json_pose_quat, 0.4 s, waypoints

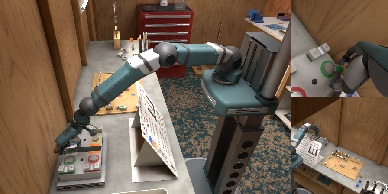R 783 239 116, -1 -1 -100, 95 30 -1, 12, tips 17 28 106, 18 66 108, 6 45 63. Base. Camera 533 873 846, -8 -81 -58, -100 9 2
{"arm": {"position": [0.783, 0.239, 0.116], "rotation": [0.002, -0.592, -0.806, 0.005], "gripper": 0.012, "thumb": [0.017, 0.028, 0.106], "index": [0.018, 0.066, 0.108], "middle": [0.006, 0.045, 0.063]}, "base": [0.000, 0.000, 0.000]}

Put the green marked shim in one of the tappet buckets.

{"arm": {"position": [0.787, 0.253, 0.109], "rotation": [0.000, -0.588, -0.809, -0.001], "gripper": 0.000, "thumb": [0.017, 0.030, 0.104], "index": [0.018, 0.060, 0.105]}}
